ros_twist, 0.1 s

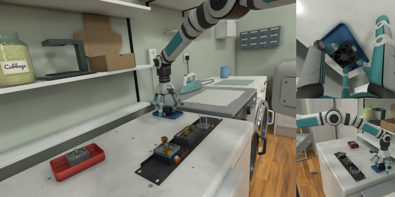R 767 156 32, 0 0 -100, 86 51 0, 62, tips 0 -39 146, 103 -33 137, 22 32 146, -22 32 146, -101 -33 139. Base. Camera -27 470 313, 94 -25 -24, -29 -95 -11

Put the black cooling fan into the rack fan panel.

twist: {linear: {x: -0.001, y: 0.001, z: 0.166}, angular: {x: 0.00, y: 0.00, z: 0.00}}
gripper: {position: 0.047}
thumb: {thumb_x: 0.000, thumb_y: 0.019, thumb_z: 0.000}
index: {index_x: 0.000, index_y: 0.000, index_z: 0.000}
middle: {middle_x: -0.002, middle_y: -0.012, middle_z: 0.000}
ring: {ring_x: 0.000, ring_y: 0.000, ring_z: 0.000}
little: {little_x: 0.000, little_y: 0.000, little_z: 0.000}
cmd_vel: {linear: {x: 0.000, y: 0.000}, angular: {z: 0.00}}
